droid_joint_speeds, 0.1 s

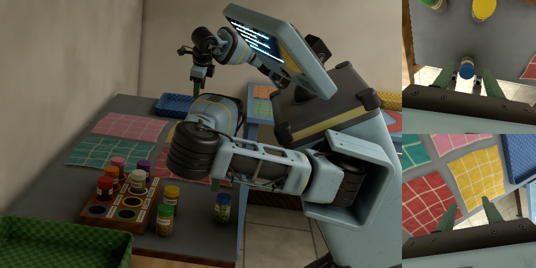R joints 157 70 -105 109 -91 115 -136, 448 -461 231, 2 -35 -94, -18 -92 34, 54. L joints 132 20 -88 126 -80 90 -75, 340 36 122, 2 1 -100, -1 -100 -1, 60. Torso joints 340. Base. Camera 328 1273 720, 5 -93 -35, -99 -9 11

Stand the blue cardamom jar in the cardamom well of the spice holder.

[0.00, 0.00, 0.00, 0.01, 0.00, 0.00, 0.00, 0.51, 0.01, -0.08, 0.04, 0.22, 0.02, -0.03, 0.29, 0.45, 0.000, 0.000, 0.000, 0.00]
